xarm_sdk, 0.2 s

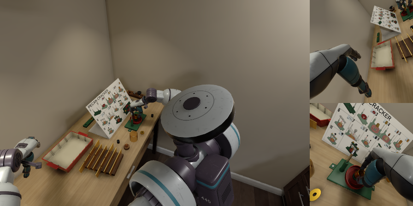R 693 -254 75, 1 0 -100, 93 37 1, 13, tips 22 35 153, 23 80 154, 9 56 79. L 640 448 281, 27 13 -95, -80 59 -15, 119, tips 21 14 152, 30 -130 154, 6 -130 154. Base. Camera -61 406 1011, 51 -59 -63, -73 -68 6
right.set_servo_cartesian([693.4, -254.1, 75.3, 179.7, 0.0, 111.9])
right.set_gripper_position(95)
right.move_thumb(21.7, 34.6, 153.2)
right.move_index(23.2, 80.3, 154.3)
right.move_middle(8.8, 56.2, 78.6)
left.set_servo_cartesian([639.8, 448.1, 281.2, -171.3, 15.0, -124.2])
left.set_gripper_position(850)
left.move_thumb(21.4, 13.5, 151.9)
left.move_index(29.9, -129.7, 153.6)
left.move_middle(5.8, -130.2, 154.5)
base.move(0.0, 0.0, 0.0)

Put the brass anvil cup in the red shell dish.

right.set_servo_cartesian([692.8, -253.7, 75.6, 179.6, -0.1, 111.9])
right.set_gripper_position(0)
right.move_thumb(22.5, 47.8, 150.1)
right.move_index(25.0, 68.3, 151.1)
left.set_servo_cartesian([639.6, 448.2, 281.1, -171.3, 15.0, -124.2])
left.move_thumb(21.3, 13.5, 151.9)
left.move_index(29.9, -129.5, 153.6)
left.move_middle(5.8, -130.0, 154.5)
base.move(-0.1, -0.1, 0.0)
